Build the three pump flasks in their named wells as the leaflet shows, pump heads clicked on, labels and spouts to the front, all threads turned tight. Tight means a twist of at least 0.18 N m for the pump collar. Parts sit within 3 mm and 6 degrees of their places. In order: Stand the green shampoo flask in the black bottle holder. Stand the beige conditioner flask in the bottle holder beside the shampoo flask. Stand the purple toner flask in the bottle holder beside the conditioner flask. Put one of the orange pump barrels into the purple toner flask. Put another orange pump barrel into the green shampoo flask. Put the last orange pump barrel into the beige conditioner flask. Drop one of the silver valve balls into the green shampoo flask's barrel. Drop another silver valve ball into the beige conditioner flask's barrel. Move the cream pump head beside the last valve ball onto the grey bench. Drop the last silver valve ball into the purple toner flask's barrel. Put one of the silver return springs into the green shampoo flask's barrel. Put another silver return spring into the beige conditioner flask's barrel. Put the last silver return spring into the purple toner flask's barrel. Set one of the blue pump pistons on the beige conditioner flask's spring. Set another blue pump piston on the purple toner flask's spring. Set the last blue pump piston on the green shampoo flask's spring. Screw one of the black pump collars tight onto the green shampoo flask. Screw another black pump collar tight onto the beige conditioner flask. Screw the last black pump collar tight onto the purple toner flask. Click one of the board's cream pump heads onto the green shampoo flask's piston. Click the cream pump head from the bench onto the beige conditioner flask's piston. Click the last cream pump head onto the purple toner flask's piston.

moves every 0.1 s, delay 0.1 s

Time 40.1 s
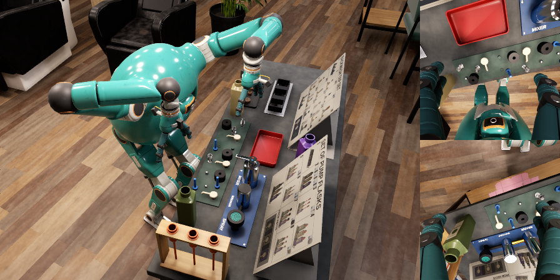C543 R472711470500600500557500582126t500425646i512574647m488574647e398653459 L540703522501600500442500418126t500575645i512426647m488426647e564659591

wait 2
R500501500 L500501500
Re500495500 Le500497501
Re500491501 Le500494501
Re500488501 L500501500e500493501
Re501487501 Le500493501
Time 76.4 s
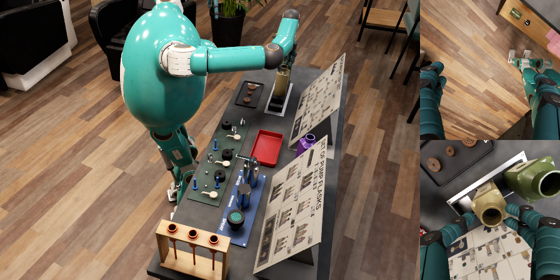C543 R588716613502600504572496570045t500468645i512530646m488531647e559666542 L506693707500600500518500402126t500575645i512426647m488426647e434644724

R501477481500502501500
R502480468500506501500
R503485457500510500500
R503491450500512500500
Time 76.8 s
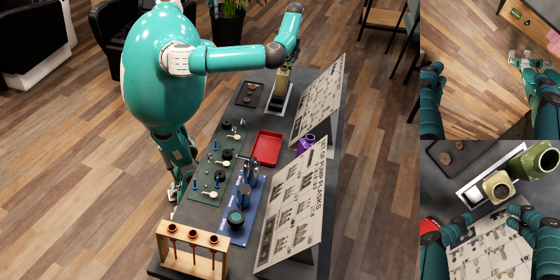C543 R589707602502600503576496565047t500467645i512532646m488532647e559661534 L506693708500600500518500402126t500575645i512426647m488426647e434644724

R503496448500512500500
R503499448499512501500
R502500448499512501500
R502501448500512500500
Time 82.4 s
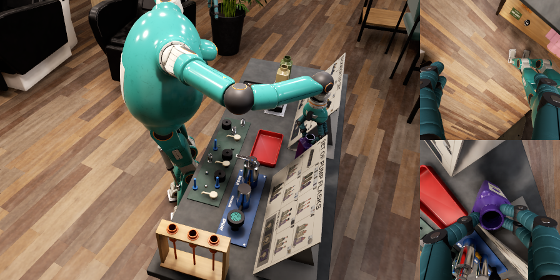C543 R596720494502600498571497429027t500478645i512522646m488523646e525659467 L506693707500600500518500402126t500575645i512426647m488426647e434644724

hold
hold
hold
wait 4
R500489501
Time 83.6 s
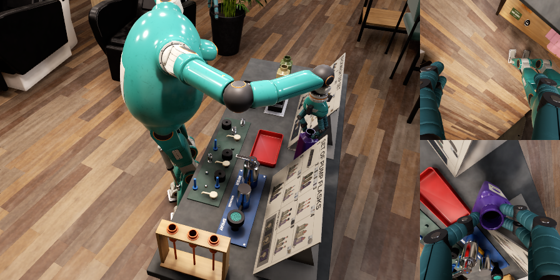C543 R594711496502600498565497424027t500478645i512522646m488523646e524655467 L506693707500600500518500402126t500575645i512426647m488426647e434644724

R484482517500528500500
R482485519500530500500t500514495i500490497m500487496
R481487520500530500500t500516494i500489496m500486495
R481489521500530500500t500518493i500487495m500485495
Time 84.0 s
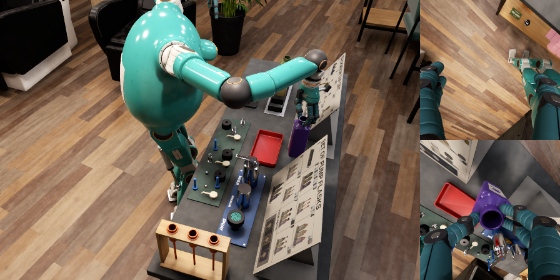C543 R586703503501600497528497404027t500479645i512521646m488523646e522652466 L506693707500600500518500402126t500575645i512426647m488426647e434644724

R482490522501530500500m500484495
R484491523501531500500
R486493525500531501500i500488496e505496504
R492497528500530501500e511497508
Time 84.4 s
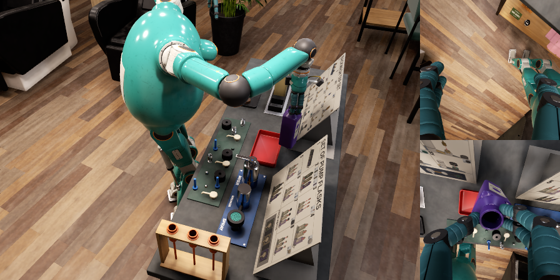C543 R578699513500600497482497402026t500479645i512521646m488522646e522650467 L506693707500600500518500402126t500575645i512426647m488426647e434644724

R497500530500530500500
R500502531501530500500
R502502530501530500500
R503501530500531500500
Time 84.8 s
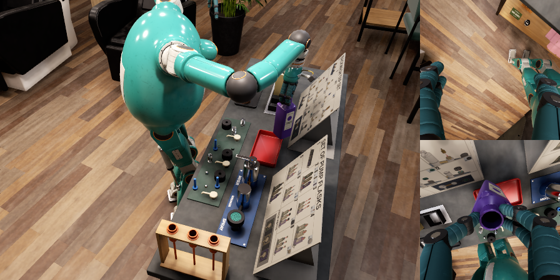C543 R576699526498600498440497420026t500479645i512521646m488522646e530651472 L506693707500600500518500402126t500575645i512426647m488426647e434643724

R503501530500531500500
R502502530500530500500
R503502530500530500500
R503502530501530500500
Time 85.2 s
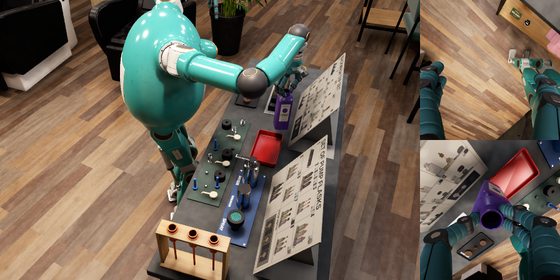C543 R577700540497600499411497455026t500479645i512521646m488522646e538653480 L506693707500600500518500402126t500575645i512426647m488426647e434643724

R503502530501530499500
R503502529500531500500
R503502530500531500500e515497521
R503502530500530500500
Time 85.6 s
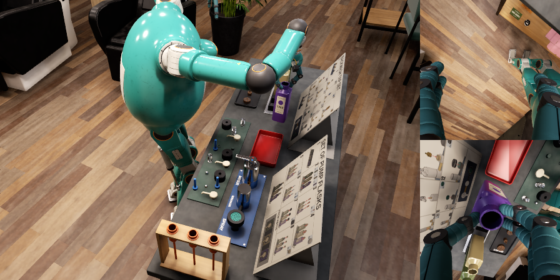C543 R578701551497600500400497494026t500479645i512521646m488522646e543653487 L506693707500600500518500402126t500575645i512426647m488426647e434643724

R503502530500530499500
R503501530501530499500
R504502530501530500500
R504502530500530500500
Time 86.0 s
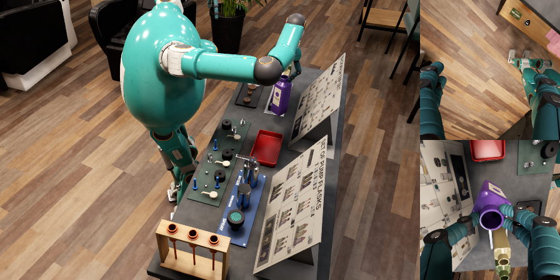C543 R580702566498600502411497545026t500479645i512521646m488522646e551653499 L506693707500600500518500402126t500575645i512426647m488426647e434644724

R503503530500531500500
R502503530501531500500
R503503529501530499500
R503504529500530499500
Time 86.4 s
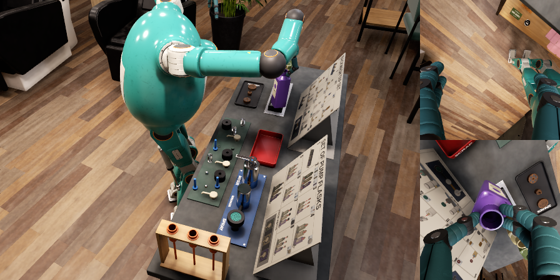C543 R581703578498600503436497577026t500479645i512521646m488522646e554653508 L506693707500600500518500402126t500575645i512426647m488426647e434644724

R503505528500529500500
R502507522500522500500
R501509515500514500500
R501505507501507500500t500516494i500490497m500486496
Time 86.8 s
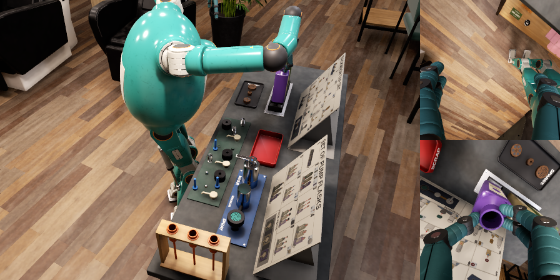C543 R582706591499600503474497597026t500479645i512521646m488522646e557654519 L506693708500600500518500402126t500575645i512426647m488426647e434644724

R500501502t500513496i500492498m500489497
hold
R500500500
R500501500
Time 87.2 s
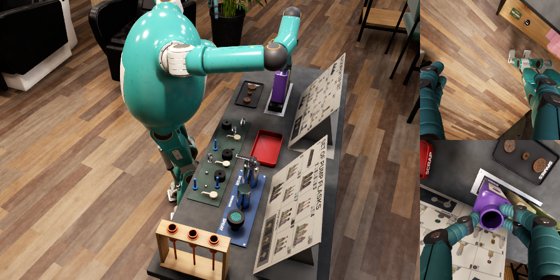C543 R582707592499600504478496597027t500478645i512521646m488522646e557654519 L506693707500600500518500402126t500575645i512426647m488426647e434644724

R500503500
R499506500500499500500
R499508500
R499507500
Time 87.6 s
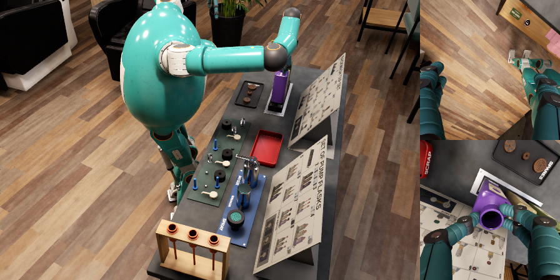C543 R582709592499600504477496597027t500478645i512521646m488523646e557655519 L506693707500600500518500402126t500575645i512426647m488426647e434644724

R499504500
hold
hold
hold
R500500500499499500500
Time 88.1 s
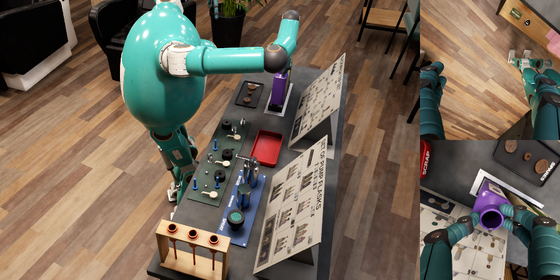C543 R582710592499600504477496597027t500478645i512521646m488523646e557656519 L506693707500600500518500402126t500575645i512426647m488426647e434644724

R501501500
R501503500
R500505500
R499505500
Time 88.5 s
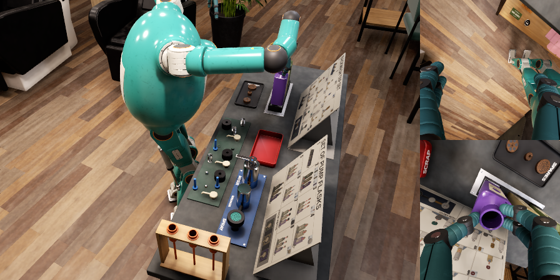C543 R582711592499600503476497597027t500478645i512521646m488523646e557656520 L506693707500600500518500402126t500575645i512426647m488426647e434644724

R500505500
R500505500
R500505500
R500505499
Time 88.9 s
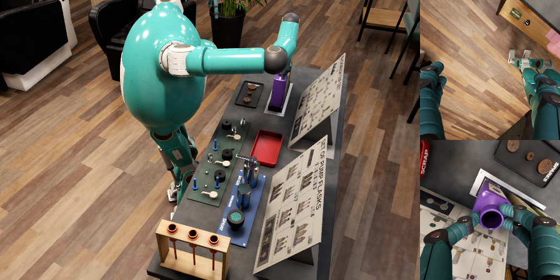C543 R582714592499600503476497597027t500478645i512521646m488523646e558657520 L506693707500600500518500402126t500575645i512426647m488426647e434644724

R500506499
R500506500
R500505501
R500505500
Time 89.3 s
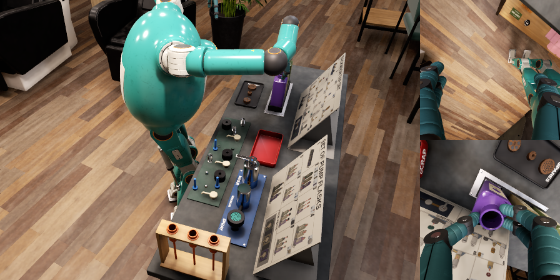C543 R582716592499600503476497597027t500478645i512521646m488523646e558659519 L506693707500600500518500402126t500575645i512426647m488426647e434644724

R500505500
R500505500
R500505500
R500506500
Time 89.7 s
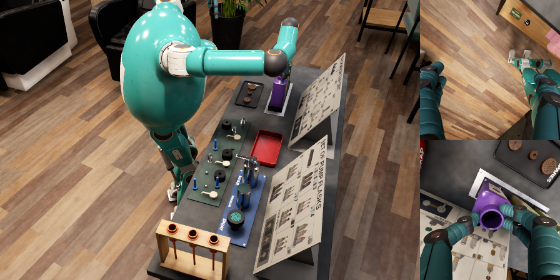C543 R582718592499600503476497597027t500478645i512521646m488523646e558659519 L506693707500600500518500402126t500575645i512426647m488426647e434644724

R500506500
R500504500
R500500500t500515495i500490497m500487496
hold
hold
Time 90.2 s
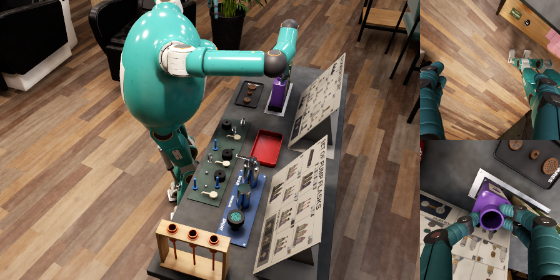C543 R582719592499600503476497597027t500478645i512521646m488522646e558660519 L506693707500600500518500402126t500575645i512426647m488426647e434644724

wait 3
Rt500510497i500493498m500491498
Rt500502500i500498500m500498500
R500500500t500499500i500501500m500501500
Rt500498500i500502500m500502500
Rt500497500i500504500m500504500
Rt500494500i500506500m500505500
Rt500493500i500507500m500506500
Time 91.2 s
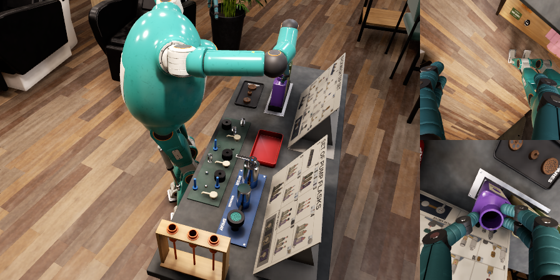C543 R582719592499600503476497597033t500475646i512524646m488526647e558660519 L506693707500600500518500402126t500575645i512426647m488426647e434644724

Ri500504500m500503500
Ri500502500
hold
hold
hold
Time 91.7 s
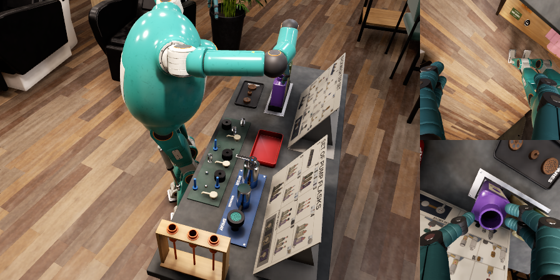C543 R582719592499600503476497597044t500469646i512529646m488530647e558660519 L506693707500600500518500402126t500575645i512426647m488426647e434644724

R500491499
R500481496500499500500
R500478487
R500481477500498500500
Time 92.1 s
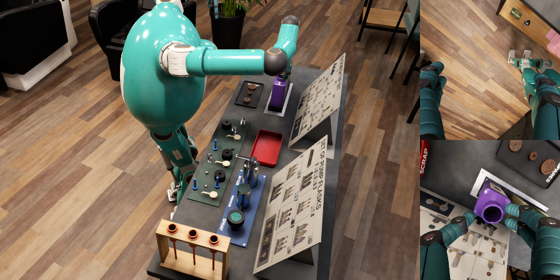C543 R582713589500600503475497597044t500469646i512529646m488530647e557657517 L506693708500600500518500402126t500575645i512426647m488426647e434644724

R501484465500495500500
R501488456500492500500
R501492452500491501500
R501494450500491501500
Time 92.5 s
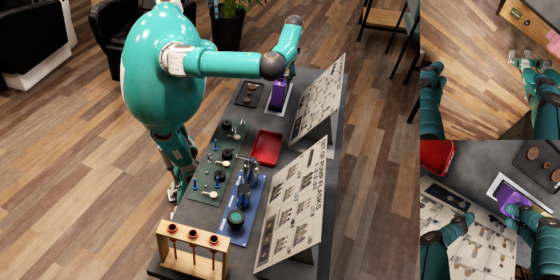C543 R582707571499600503465497594044t500469646i512529646m488530647e552654501 L506693707500600500518500402126t500575645i512426647m488426647e434644724

R501496449500492501500
R501497449500492500500
R501498449500491500500
R501497449500491501500
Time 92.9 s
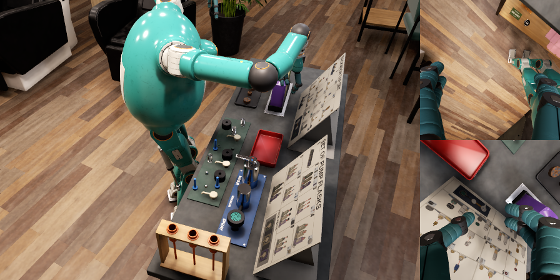C543 R583706548499600504453496588044t500469646i512529646m488530647e542653485 L506693707500600500518500402126t500575645i512426647m488426647e434644724

R501497449500491501500
R502498449500491500500
R501498450500491500500
R501497450500492501500
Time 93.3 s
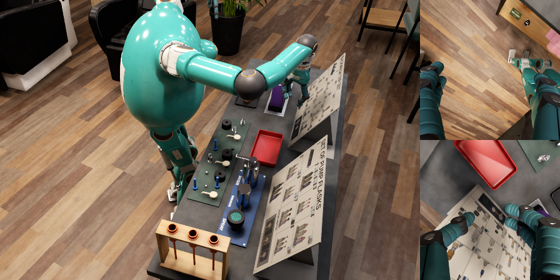C543 R584705526498600504441496581044t500469646i512529646m488530647e531652473 L506693707500600500518500402126t500575645i512426647m488426647e434644724

R501497451499492501500
R501498454499492500500
R501498462500493500500
R501498472500495500500
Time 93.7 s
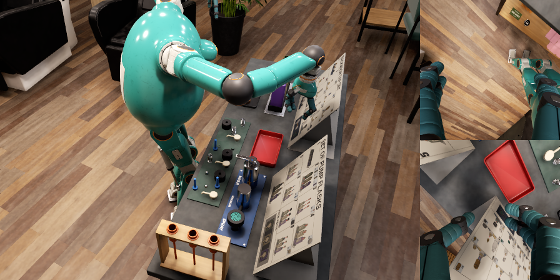C543 R585704506497600504432495573044t500469646i512529646m488530647e522650466 L506693707500600500518500402126t500575645i512426647m488426647e434644724

R500499485
hold
R500500500
hold
hold
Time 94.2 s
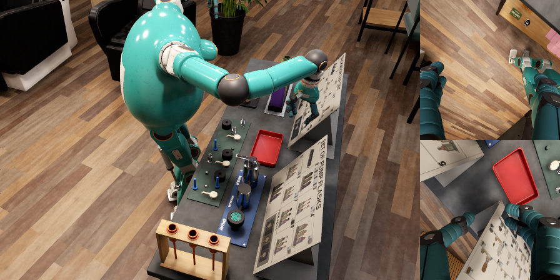C543 R585703502497600503431496572044t500469646i512529646m488530647e520650466 L506693707500600500518500402126t500575645i512426647m488426647e434644724

B499497496
B498492488
B497487480
B495481473
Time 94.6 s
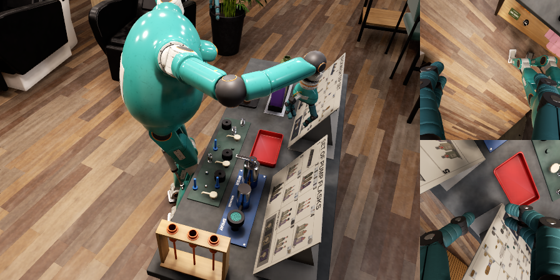C543 R582703495497600503433496574044t500469646i512529646m488530647e516650461 L510693703500600500515500401126t500575645i512426647m488426647e438644721

B494476466
B493473460
B492470455
B491467452
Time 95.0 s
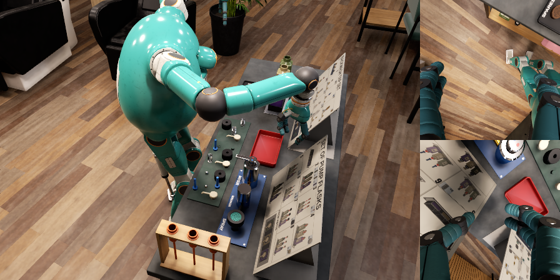C543 R569703469498600504443496582044t500469646i512529646m488530647e499650443 L522693684500600500503500400126t500575645i512426647m488426647e453644711

B490466450
B490465449
B490466448
B491467450
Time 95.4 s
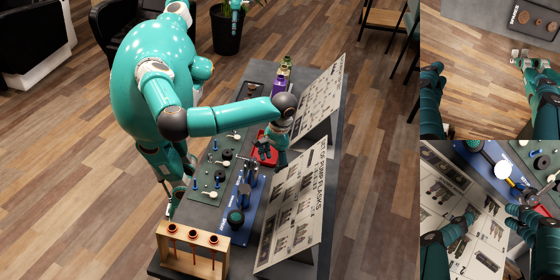C543 R546703437498600504457496590044t500469646i512529646m488530647e473650423 L534693657500600500487500401126t500575645i512426647m488426647e470644695

B492469453
B492471458
B493475463
B494479469
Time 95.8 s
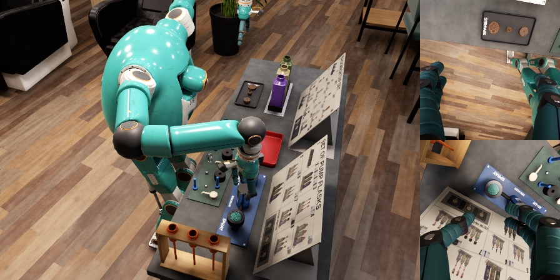C543 R524704414499600504469495595044t500469646i512529646m488530647e450650409 L541693633500600500474500403126t500575645i512426647m488426647e483644679

B496484476
B498489484
B499495492
hold
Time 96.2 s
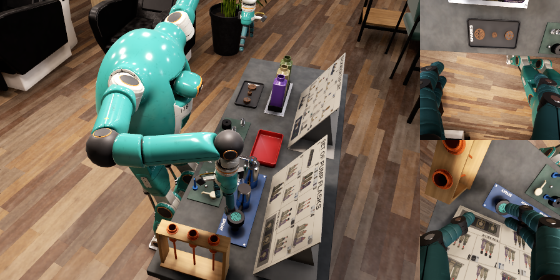C543 R514704405499600505474495596044t500469646i512529646m488530647e440650404 L543693623500600500469500405126t500575645i512426647m488426647e487644672

hold
hold
hold
hold
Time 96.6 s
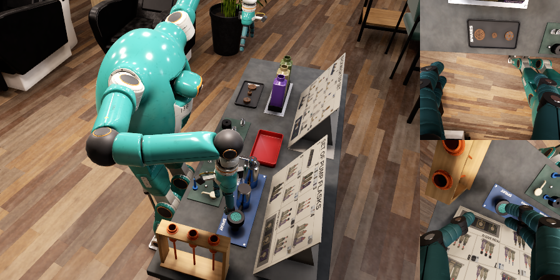C543 R514703406499600504474496596044t500469646i512529646m488530647e440650405 L543693624500600500469500405126t500575645i512426647m488426647e487644673

hold
hold
R497500492
R494500482
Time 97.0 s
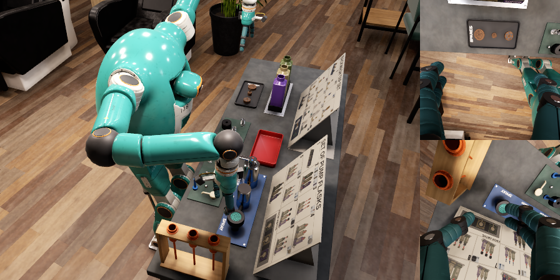C543 R514703405499600504474496596044t500469646i512529646m488530647e439650405 L543693624500600500469500405126t500575645i512426647m488426647e487644673

R491500472
R490499466
R489499465
R490500467
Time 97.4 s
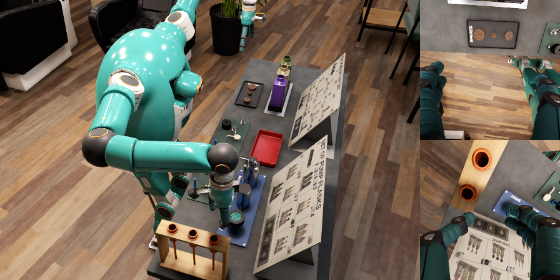C543 R510703391499600505474495596044t500469646i512529646m488530647e437650404 L543693624500600500469500405126t500575645i512426647m488426647e487644673

R492500474
R494500482
R497499490
hold
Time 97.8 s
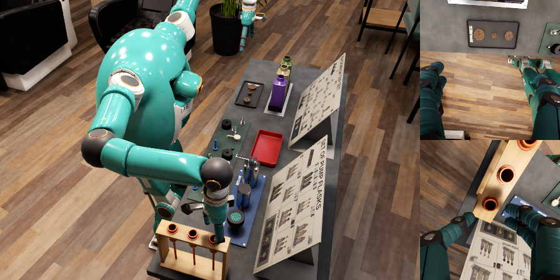C543 R507703382499600505474495596044t500469646i512529646m488530647e437651404 L543693624500600500469500405126t500575645i512426647m488426647e487644673

R500500500
hold
R500502500t500503500i500498500m500497500
R500511502t500504499m500497499
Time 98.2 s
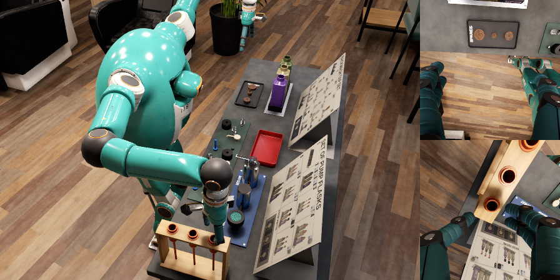C543 R507703382499600504474496596044t500469646i512529646m488530647e437651404 L543693624500600500469500405126t500575645i512426647m488426647e487644673

R501521504t500503500i500498500m500498500
R501523503t500504499i500497500m500497499
R500520502t500500501i500499500m500499500
R500512501t500499500
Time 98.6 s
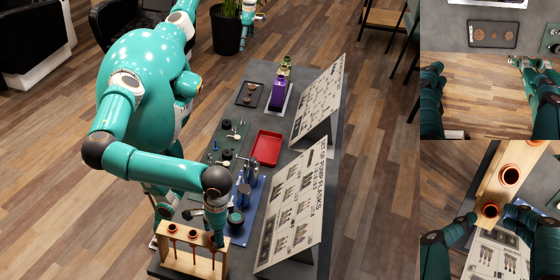C543 R507711383499600504474496596037t500473645i512527646m488526646e437652404 L543693624500600500469500405126t500575645i512426647m488426647e487644673

Rt500499500m500501500
hold
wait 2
R500502500
R499504500
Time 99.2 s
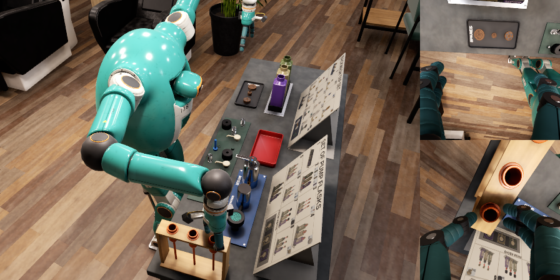C543 R507714383499600504474496596038t500472645i512527646m488527646e436653404 L543693624500600500469500405126t500575645i512426647m488426647e487644673

R499504500
R500503500
R500503500
hold
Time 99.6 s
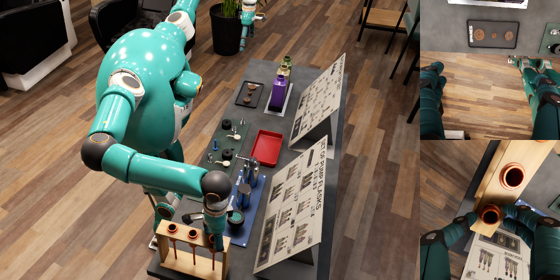C543 R507715383499600504474496596038t500472645i512527646m488527646e436653404 L543693624500600500469500405126t500575645i512426647m488426647e487644673

R500502500
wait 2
R500500500t500504500i500496500m500496500
R500499500
R500498500t500499500i500496500m500496500
R499499500t500498500i500496500m500496500
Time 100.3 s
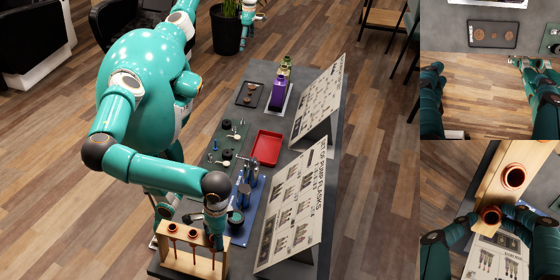C543 R507715383499600504474496596033t500474645i512524646m488524646e436653404 L543693624500600500469500405126t500575645i512426647m488426647e487644673

Ri500496500m500496500
Ri500496500m500496500
Ri500496500m500496500
Ri500496500m500496500
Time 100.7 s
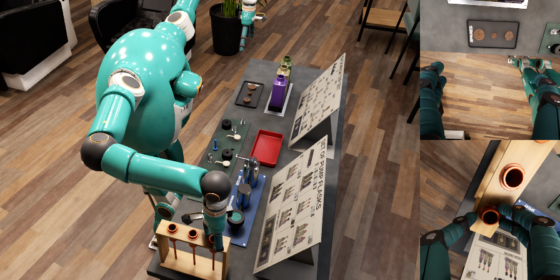C543 R507715383499600504474496596030t500472645i512519646m488519646e436653404 L543693624500600500469500405126t500575645i512426647m488426647e487644673

Ri500496500m500496500
Ri500496500m500496500
Ri500496500m500501500
Ri500496500
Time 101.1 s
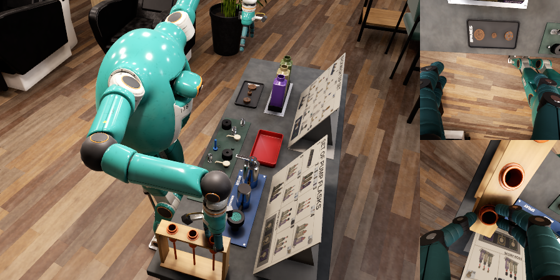C543 R507715383499600504474496596028t500471645i512515647m488517646e436653404 L543693624500600500469500405126t500575645i512426647m488426647e487644673

Rt500503500i500499500m500498500
Rt500508498i500495498m500493498
Rt500512497i500492497m500490497
Rt500513496i500491496m500490496
hold
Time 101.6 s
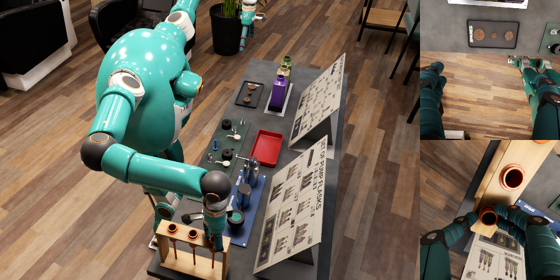C543 R507715383499600504474496596025t500473645i512514646m488516646e436653404 L543693624500600500469500405126t500575645i512426647m488426647e487644673

hold
Rt500508498i500493498m500492498
Rm500491498
hold
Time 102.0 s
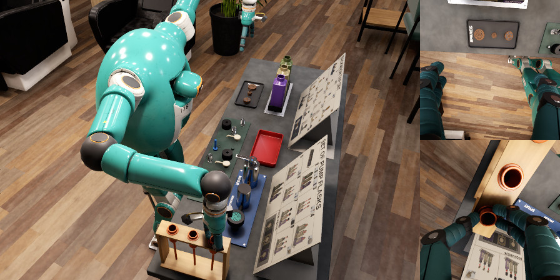C543 R507715383499600504474496596019t500477644i512512646m488514646e436653404 L543693624500600500469500405126t500575645i512426647m488426647e487644673

Rt500509498i500492497m500490497
hold
R500495500t500511497i500491496m500490496
R500485500m500489496
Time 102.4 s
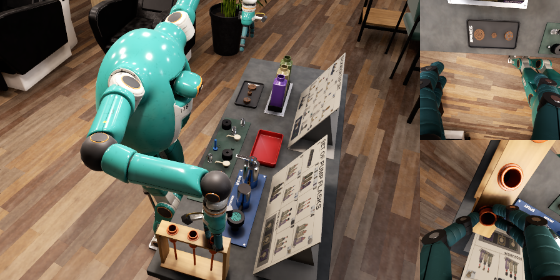C543 R507714384499600504474496596019t500477645i512512646m488514646e436653404 L543693624500600500469500405126t500575645i512426647m488426647e487644673

R500472500i500490496
R501460500
R500452500
R500449500
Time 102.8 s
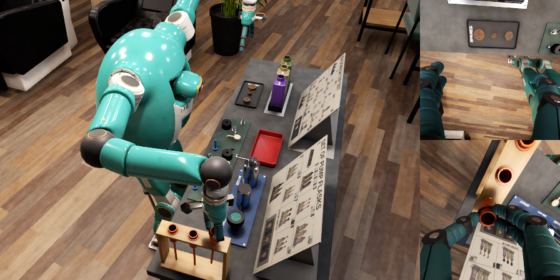C543 R507700383500600504474496596019t500477645i512511646m488514646e436651404 L543693624500600500469500405126t500575645i512426647m488426647e487644673

R500448501
R501448501501501501500
R501451502501502501500
R503457505500502500500e514482506
